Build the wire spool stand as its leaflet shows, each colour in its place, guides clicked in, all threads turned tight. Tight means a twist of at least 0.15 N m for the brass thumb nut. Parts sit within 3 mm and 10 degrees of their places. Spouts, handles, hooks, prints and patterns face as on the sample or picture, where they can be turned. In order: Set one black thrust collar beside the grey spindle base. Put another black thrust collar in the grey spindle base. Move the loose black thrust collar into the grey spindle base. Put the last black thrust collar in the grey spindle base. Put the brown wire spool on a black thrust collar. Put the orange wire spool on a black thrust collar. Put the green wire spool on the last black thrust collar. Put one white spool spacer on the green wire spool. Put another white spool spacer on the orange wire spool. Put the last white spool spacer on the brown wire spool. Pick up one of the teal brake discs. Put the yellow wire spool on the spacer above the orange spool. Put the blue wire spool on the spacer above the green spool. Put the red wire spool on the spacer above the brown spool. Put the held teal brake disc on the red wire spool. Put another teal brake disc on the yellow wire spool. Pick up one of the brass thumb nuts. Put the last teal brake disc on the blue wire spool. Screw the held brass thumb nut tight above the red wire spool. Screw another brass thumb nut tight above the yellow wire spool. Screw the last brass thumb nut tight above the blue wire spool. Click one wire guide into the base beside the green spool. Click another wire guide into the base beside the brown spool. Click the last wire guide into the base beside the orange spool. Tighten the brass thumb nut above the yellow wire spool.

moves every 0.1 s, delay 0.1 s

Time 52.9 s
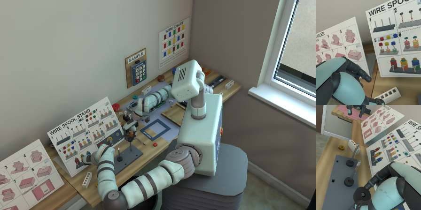C542 R460835549508595470403500474015t513520604i512556605m506538553e526809624 L419818494502595531600500492024t512486605i513435606m505464562e461763407

R501528500
R501530500500500500500
R501529500
R501526500
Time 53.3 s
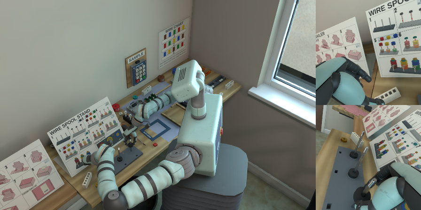C542 R460848548508595470403500474015t513520604i512556605m506538553e531816620 L419818494502595531600500492024t512486605i513435606m505464562e461763407

R501519500
R501511500t500509498i501491498
R501505500t500503500i500497500
Rt500499500i500501500
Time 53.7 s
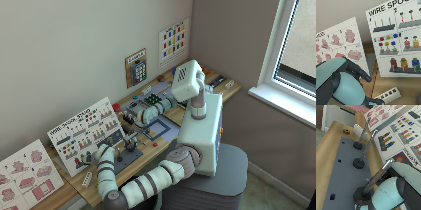C542 R460856548508595470403500474015t513519604i512557605m506538553e533818619 L419818494502595531600500492024t512486605i513435606m505464562e461763407

R501499500t500499500i500501500
Rt500498500i500502500
Rt500498500i500502500
Rt500494500i500507500m500500502 L501498500
Rt500494500i500507500m500499505
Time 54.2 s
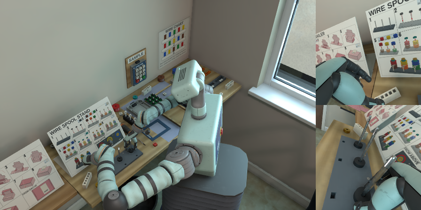C542 R460856548508595470403500474019t513517605i512559606m506538553e533818619 L419818494502595531600500492024t512486605i513435606m505464562e461763407

Ri501507499m500498506
Rt500499500m500499506
R501496500t500497500i500504500m499500505
R501491500t500490500i500507501
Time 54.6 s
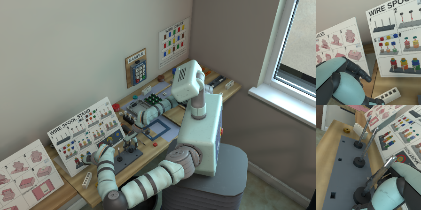C542 R460856548508595470403500474027t513512605i513567605m506536560e533818619 L419818494502595531600500492024t512486605i513435606m505464562e461763407

R502482503t500488500i500510500
R504471507500502500500t500492500i500507500m500500501
R508468515500506500500t500497500
R514476526500510500500
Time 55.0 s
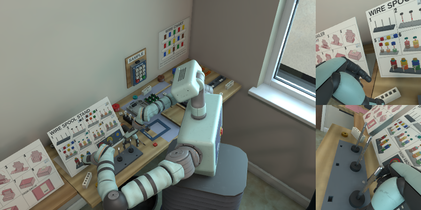C542 R461847551507595470403500477043t512501605i513577605m505536562e533813623 L418818494502595531600500492024t512486605i513435606m505464562e461763407

R519486535500513500500
R523493543500516500500
R524497547500518500500e548484516
R525498547500518500500
